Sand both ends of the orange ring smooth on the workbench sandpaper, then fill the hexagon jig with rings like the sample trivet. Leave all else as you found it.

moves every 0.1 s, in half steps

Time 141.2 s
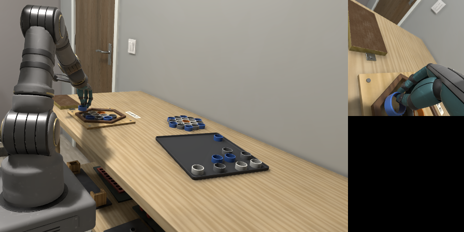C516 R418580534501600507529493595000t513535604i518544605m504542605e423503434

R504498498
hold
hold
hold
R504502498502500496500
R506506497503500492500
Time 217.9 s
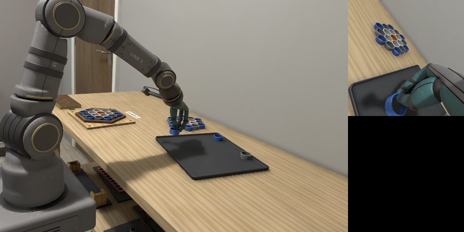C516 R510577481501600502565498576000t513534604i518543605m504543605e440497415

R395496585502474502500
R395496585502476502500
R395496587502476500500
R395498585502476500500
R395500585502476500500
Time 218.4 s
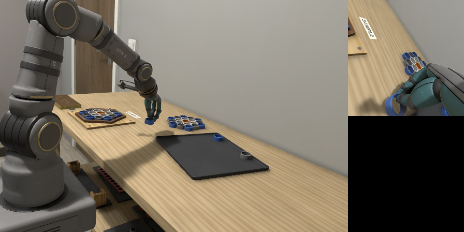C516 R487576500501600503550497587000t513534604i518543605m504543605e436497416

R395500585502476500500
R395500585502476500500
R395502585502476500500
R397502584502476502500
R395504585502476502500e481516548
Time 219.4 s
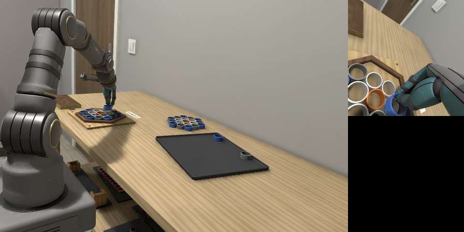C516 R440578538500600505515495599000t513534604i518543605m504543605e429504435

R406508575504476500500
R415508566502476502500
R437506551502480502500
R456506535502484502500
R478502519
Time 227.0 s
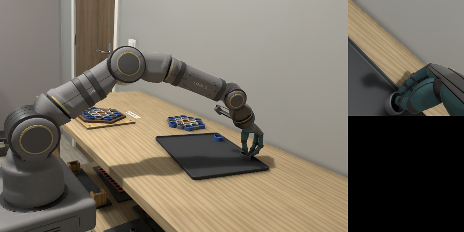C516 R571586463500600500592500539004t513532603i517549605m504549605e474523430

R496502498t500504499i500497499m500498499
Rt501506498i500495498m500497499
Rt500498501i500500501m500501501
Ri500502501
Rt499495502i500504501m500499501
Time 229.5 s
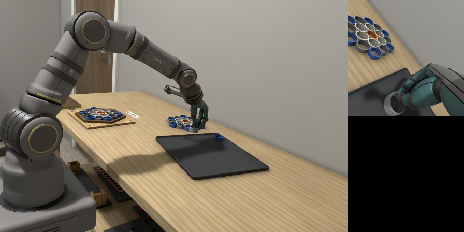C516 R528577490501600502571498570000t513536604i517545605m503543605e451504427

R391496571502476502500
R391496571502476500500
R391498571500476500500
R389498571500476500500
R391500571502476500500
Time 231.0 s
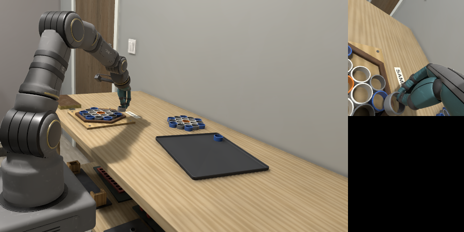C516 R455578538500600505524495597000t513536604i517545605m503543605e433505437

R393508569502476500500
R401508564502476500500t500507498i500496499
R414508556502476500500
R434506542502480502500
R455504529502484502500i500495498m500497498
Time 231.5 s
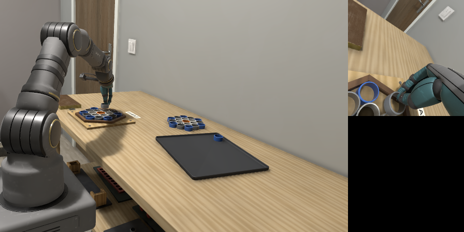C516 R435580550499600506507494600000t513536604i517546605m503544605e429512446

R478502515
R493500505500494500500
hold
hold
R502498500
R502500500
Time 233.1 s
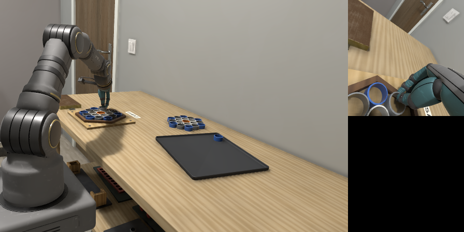C516 R434584550498600506504494600000t513536604i518545605m503543604e430513447

R500508500t500502500i500499500m500499500
R500506500t500499500i500501500m500501500
Rt500499500i500501500m500501500
Rt500498500i500502500m500502500
Rt500498500i500503500m500503500
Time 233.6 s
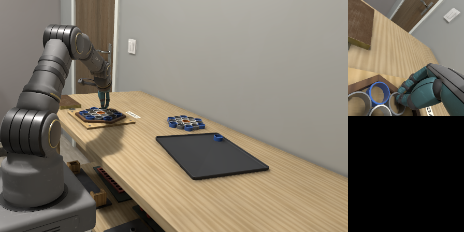C516 R434585550498600506504494600000t513534604i518547605m503545605e430513448

Rt500496500i500505500m500504500
Ri500506500
Ri500505500
Ri500504500
Ri500501500m500501500
R504498498i500498500
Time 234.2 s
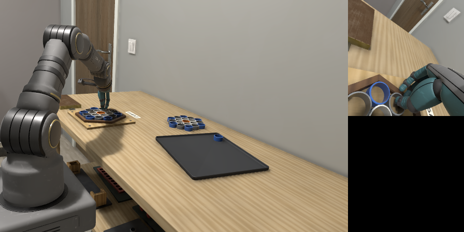C516 R434585551498600506504494600008t513530604i518553605m503548604e430513448

Ri500496500m500502500
hold
Rm500501500
Rm500499500
Rm500499500
R502490498t500499500m500500501
R502476498t500498500i500501501m500501501
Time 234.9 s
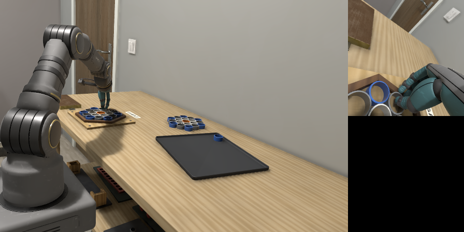C516 R434585550498600506504494600007t513530604i518549605m503549604e430513447

R507464495500502500500m500502501
R521460492500506500500t500498500i500501500
R544466481498512500500
R571476470498516500500i500501500
R592484459498520500500
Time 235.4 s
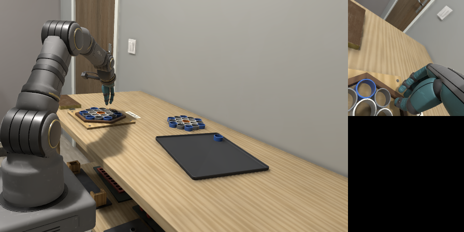C516 R440578548499600506510495599010t513528604i518551605m503551605e431510444

R609490453498520500500
R619492450498520500500
R625494447498520500500
R625496447498520500500
R623498446498520500500e526494483
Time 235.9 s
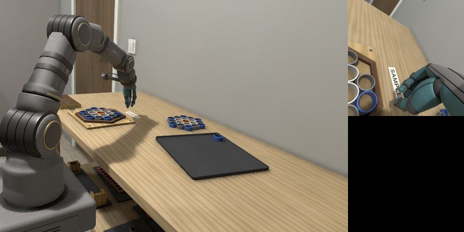C516 R465576537499600505525496597011t513528604i518551606m503551605e437507438

R623498446498520500500
R623498448498520500500
R625500447498520500500
R625502447498520500500
R623504448498520500500
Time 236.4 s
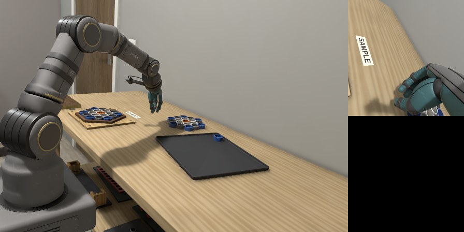C516 R492576526499600503539497592011t513528604i518551606m503551605e445507436

R623504446498520498500
R623506448498518498500
R623506448500520500500
R623508448500520500500
R623510446498520500500
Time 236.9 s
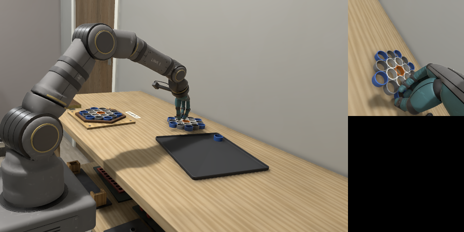C516 R519578514500600502553498585011t513528604i518551606m503551605e454511436

R623510446498520498500
R623512446498520500500
R617512450498520500500
R607514453498520500500
R588512464500518498500
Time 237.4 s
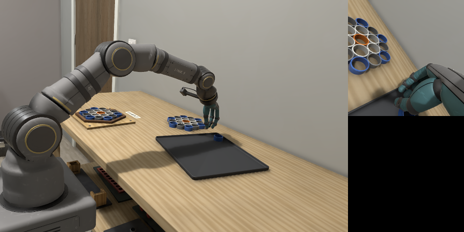C516 R545580503500600500565500576011t513528604i518551606m503551605e467521437

R565510472500514498500
R540506483500510498500
hold
R506500497
hold
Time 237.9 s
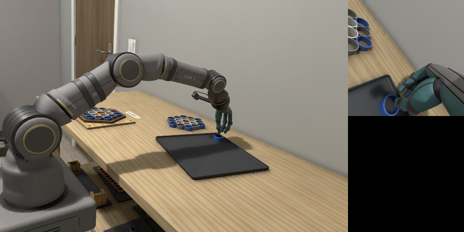C516 R554582499501600500570500571011t513528604i518551606m503551605e471527437

hold
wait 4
R498510500
R496520498
R496524500
R498520500
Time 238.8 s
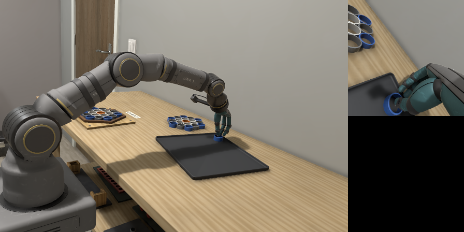C516 R553585500501600500570499571011t513528604i518551606m503551605e471526437

R500512500
hold
hold
Rt500502500i500497500m500498500
Rt500504499i500497499
R500500498t500502500i500498500
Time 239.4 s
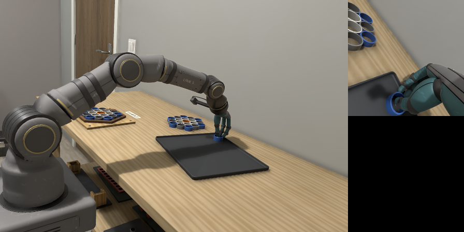C516 R553586500501600500570500571008t513529604i518549605m503550605e471527438

Rt500503499i500498499
Rt501506499i500496499m501498499
Rt500500501i499500500m500499500
R500500498t500499501i500499501m500497500
Rt500502501i500497501m500496500
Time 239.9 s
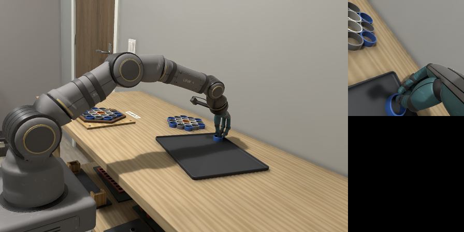C516 R553586499501600500570500571003t513532604i517548605m503548605e471526437

Rt500505500m500495500
Ri500495500m500495500
Rt500504499i500496499m500499500
Rt501507497i499494497m500498498
R500496498t501510496i499493497
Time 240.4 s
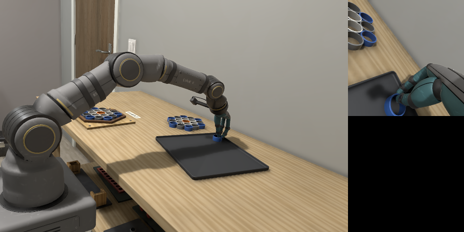C516 R553586499501600500570500571000t513534605i518544606m503544605e471526437

R500484498i499494497
R498468500t501510497i500493498m501497499
R487460506500496500500t501508497
R469462514502492500500t501506498i500494498
R445470526502486500500i499494498m500497499
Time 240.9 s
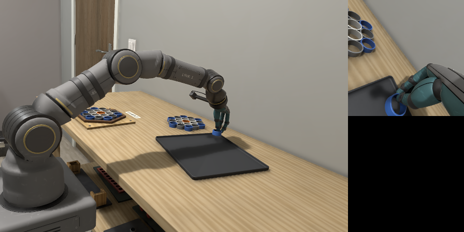C516 R551581500501600500569499573000t513535604i519543606m504544605e470524437

R420478537502482500500t501507498i499495498
R397484548500480500500
R383488554500480502500e440454503
R378490558502480502500e438460505
R376492559502480500500
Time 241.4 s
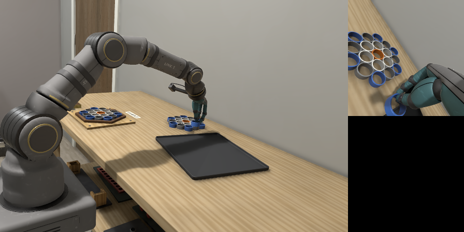C516 R530577511501600502558498582000t513534605i518543606m504543605e458514437

R376492559502480500500
R376494559502480500500
R378494558502480500500
R378498558502480500500
R378498558502480500500
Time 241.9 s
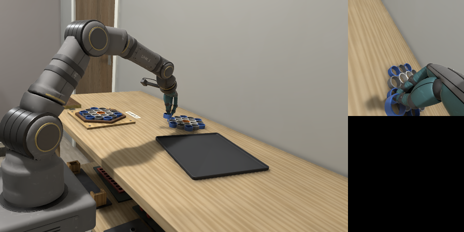C516 R502576524501600503545497589000t513534605i518543606m504543605e447509437

R376500559502480502500
R376502559502480502500
R376502559502480502500
R378504558502480500500
R378504558502480500500
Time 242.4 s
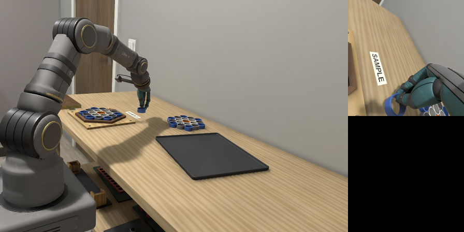C516 R475577537500600505531495595000t513534605i518543606m504543605e439508440

R378508558502480500500
R380508558502480500500t501508497
R389510553502480500500
R401510546502480500500
R425510535502482502500
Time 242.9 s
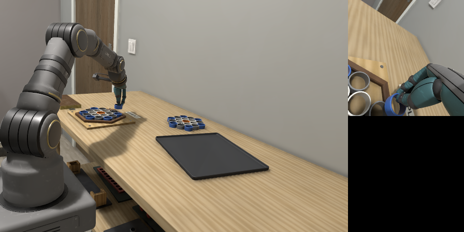C516 R449579549500600506516494599000t513535604i518543606m504543605e432512446

R448506524502486502500
R475502513
hold
R498500500
hold
hold
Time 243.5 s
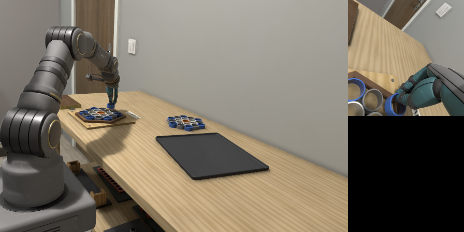C516 R442580552499600506510494599000t513535604i518543606m504543605e431514448

hold
hold
R504498498
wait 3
R502502500500500498500
R502506500
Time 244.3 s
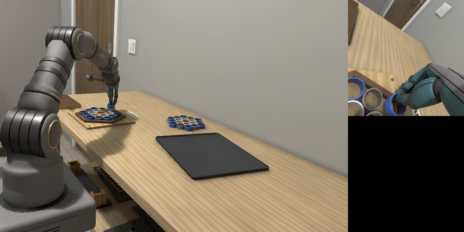C516 R442580552500600506510494599000t513535604i518543606m504543605e431514448

R502510498
R502512498502500498500
R500510496
R500506496
R500506496
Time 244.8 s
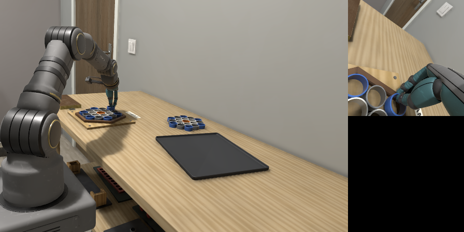C516 R442582552501600507510493599000t513535604i518543606m504543605e431514448

R500506496
R500510498
R500510498t502506498i499496498m500498499
R502510500t501502500i500499500m500499500
Rt500499500i500501500m500501500
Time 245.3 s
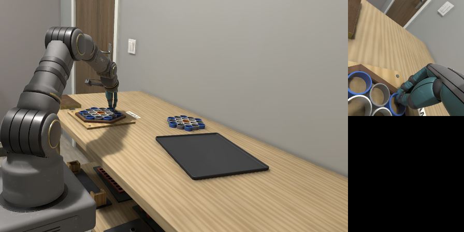C516 R442585552501600507510493599000t513534605i518544606m503543605e431514449

Rt500499500i500501500m500502500
Rt500498500i500502500m500503500
Rt500498500i500503500m500503500
Rt500494499i500508500m500506500
Ri500509500
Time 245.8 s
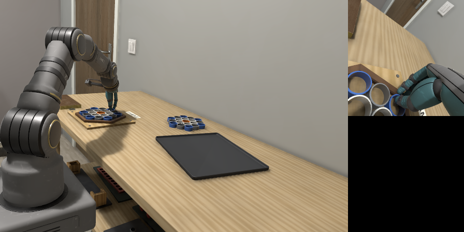C516 R442585552501600507510493599006t513530604i518548605m503549605e431515449

Rt500497500i500508500
R502498498i499506499
R502484498i499500500
R502468496i500498500
R502458486
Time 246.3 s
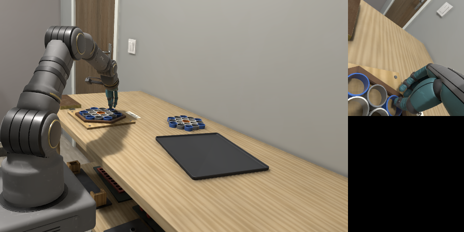C516 R442582551501600507510493599012t513528605i518553605m503551605e431514448

R505460469498500500500t500497500i500501500m500503500
R508456449t500491500i500508500m500509500
R512448430496500500500t500486500i500513500m500514500
R512442416496500500500t500483500i500517500m500517500
R513442406494500501500t500481499i500518500m500517500
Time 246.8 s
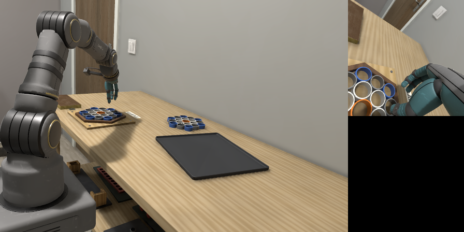C516 R444571538501600505510495599041t513513605i518567605m503567605e431505437

R515446402t500483500i500517500m500517500
R515450400494500501500i500511500
R515456400
R515462402494500501500
R514470408
